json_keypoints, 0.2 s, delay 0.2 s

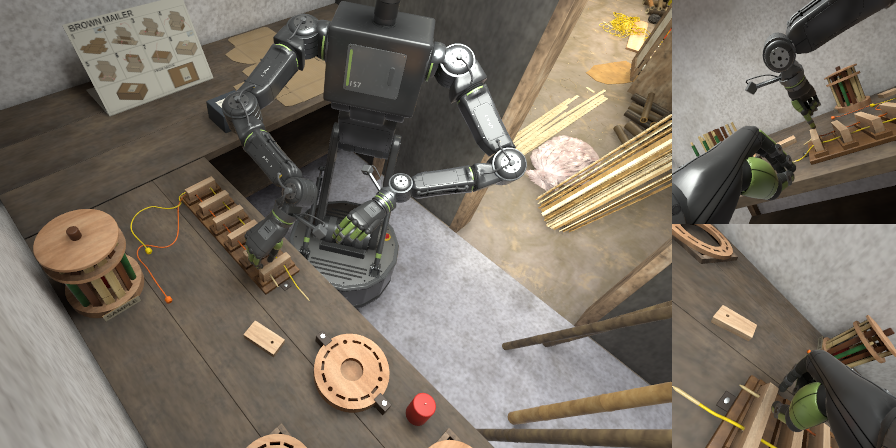R 627 -159 81, -6 -7 -100, 81 -58 -1, 6, tips 15 32 124, 15 62 125, 6 43 74, -10 40 66, -22 39 59. L 498 6 78, 41 -49 -77, -76 28 -58, 0, tips 16 -41 124, 24 -50 125, 6 -50 125, -10 -41 60, -22 -40 55. Base. Camera 1202 59 1001, -63 -6 -77, -20 97 9
{"right": {"points": [634.5, -150.5, 200.1, 616.8, -151.6, 80.7, 637.7, -166.6, 80.6], "thumb": [14.8, 32.0, 124.2], "index": [15.4, 61.8, 125.4], "middle": [6.3, 43.4, 74.2], "ring": [-10.2, 40.5, 65.6], "little": [-21.6, 39.3, 59.3]}, "left": {"points": [448.8, 64.5, 170.8, 490.0, 8.5, 72.6, 505.3, 2.8, 84.2], "thumb": [15.6, -41.5, 123.6], "index": [23.6, -50.3, 125.4], "middle": [5.9, -49.6, 124.6], "ring": [-9.6, -41.2, 60.2], "little": [-21.6, -40.1, 54.5]}, "base": [0.0, 0.0, 0.000]}

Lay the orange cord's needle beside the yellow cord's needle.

{"right": {"points": [665.4, -106.5, 178.0, 636.0, -123.0, 62.2, 657.2, -138.2, 61.9], "thumb": [14.8, 31.8, 124.3], "index": [15.2, 62.1, 125.5], "middle": [6.3, 43.3, 73.7], "ring": [-10.3, 40.6, 65.5], "little": [-21.3, 39.3, 59.3]}, "left": {"points": [449.3, 65.8, 170.2, 490.5, 9.8, 71.9, 505.8, 4.2, 83.6], "thumb": [15.9, -43.5, 122.5], "index": [23.3, -48.6, 124.8], "middle": [5.8, -48.5, 124.0], "little": [-21.3, -40.1, 54.6]}, "base": [-0.1, 0.0, 0.000]}
